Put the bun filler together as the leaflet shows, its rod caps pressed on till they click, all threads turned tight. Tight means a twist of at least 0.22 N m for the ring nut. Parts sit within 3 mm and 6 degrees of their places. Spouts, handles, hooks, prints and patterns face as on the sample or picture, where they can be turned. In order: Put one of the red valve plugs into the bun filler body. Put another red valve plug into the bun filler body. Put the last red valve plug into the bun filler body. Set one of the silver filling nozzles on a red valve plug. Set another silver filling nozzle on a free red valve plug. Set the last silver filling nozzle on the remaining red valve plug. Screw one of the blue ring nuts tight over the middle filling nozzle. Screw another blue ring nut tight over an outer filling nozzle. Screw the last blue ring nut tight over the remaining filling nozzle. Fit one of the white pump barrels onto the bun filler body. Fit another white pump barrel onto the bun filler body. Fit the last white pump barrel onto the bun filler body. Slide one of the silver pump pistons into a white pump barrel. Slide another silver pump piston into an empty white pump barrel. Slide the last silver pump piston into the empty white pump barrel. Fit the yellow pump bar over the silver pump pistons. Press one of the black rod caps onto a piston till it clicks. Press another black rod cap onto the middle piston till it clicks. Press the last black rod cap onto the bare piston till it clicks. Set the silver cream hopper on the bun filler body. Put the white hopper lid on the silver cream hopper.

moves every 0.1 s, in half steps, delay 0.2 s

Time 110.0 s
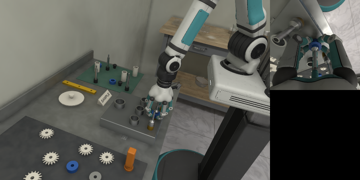C533 R543639427500600500467500406033t500476646i524493646m514520646r485520647l477492647e583483441

R502496502500544500500t500535473i454513457m472461456r528461456l546517455
R502496502500582500500
R502496500500600500500
R502496500500604500500r527460456
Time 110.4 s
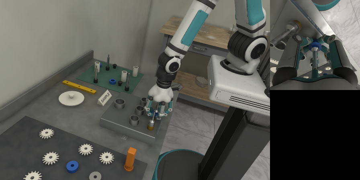C533 R543639427500600500439500421032t500477645i523494645m514520646r487520646l478493646e582484441

R502496500500604500500
R502496500500604500500
R500496502500604500500
R500496502500604500500
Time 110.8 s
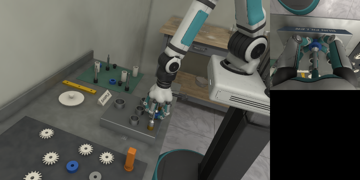C533 R543639427500600500400500495032t500477645i523494645m514520646r487520646l478493646e582484441

R500496502500604500500
R500496502500602500500
R500496502500580500500
R500496502500556502500
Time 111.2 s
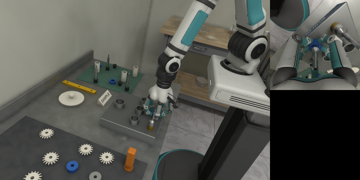C533 R543639427500600500423500564032t500477645i523494645m514519646r487520646l478493646e582484441

R500496502500544502500
R500496502498542500500
R500496502498542500500
R500496502500542500500r526459456
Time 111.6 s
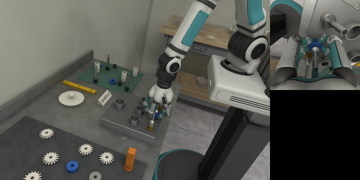C533 R543639427500600500449500586032t500477645i523493645m515519646r488520646l478493646e582484441

R500496502500542500500
R500496502500544500500
R500496502500544500500
R500496502500544500500m470462456r524459457l546515456
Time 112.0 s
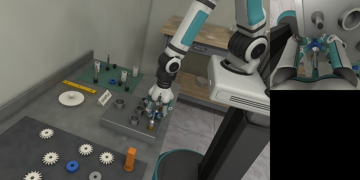C533 R543639427500600500479500598032t500477645i523493645m515519646r488521646l478493646e582484441

R500496502500544500500
R500496502500542500500
R500496502500542500500
R500494502500542502500
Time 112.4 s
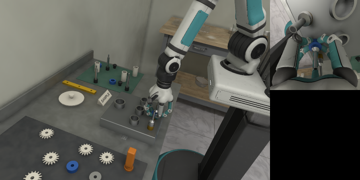C533 R543639427500600500509500600032t500477645i523492645m516518646r488521646l478494646e582484441

R500494502500534502500m468464456r522458457l546512456
R498496502500522500500
R498494502500518500500i455518457m466465456r519456457l546509456
R498494502500518500500
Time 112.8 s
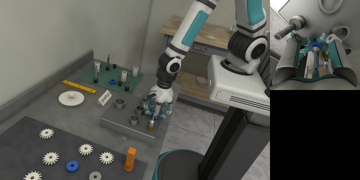C533 R543639427500600500528500596032t500476645i523490645m518517646r491522645l478496646e582484441

R498494502500516500500t501535473m465466456l547508456
R502498502500500500500
Rt501535473i456519458r518455457l547508456
hold
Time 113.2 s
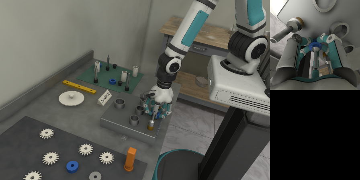C533 R543639427500600500532500595032t500476645i523491645m517518646r490521645l478494646e582484441

hold
hold
Rt501532476i458516463m468465459r521458459l544510462
Rt500516492i478510488m483482487r512479487l524505487
Rt500499500i499500500m499500500r503503501l500500501
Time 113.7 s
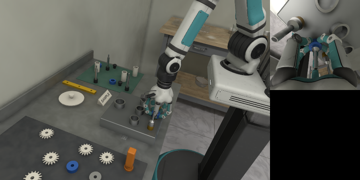C533 R543639427500600500531500595031t500477645i524491646m517518646r483516645l479494646e582484440

Ri499500500m499500500
R500500502t500499500i499500500m499500500r502503500l500499500
Ri499501499m499500499r502503499l500499499
Rt500499500i500501499m499501499r502503499l499499499
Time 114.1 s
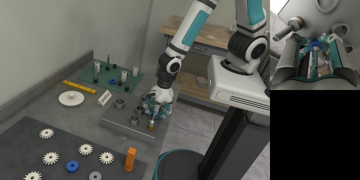C533 R543639427500600500533500595036t500474646i526490647m519519647r484519647l476494647e582484441

Rt500495500i504500499m501505499r500507499l495497499
Rt500493500i506500500m501507500r498507500l492496499
Rr496505500
Rt500498501i503500501m500503501r497501501l497498501
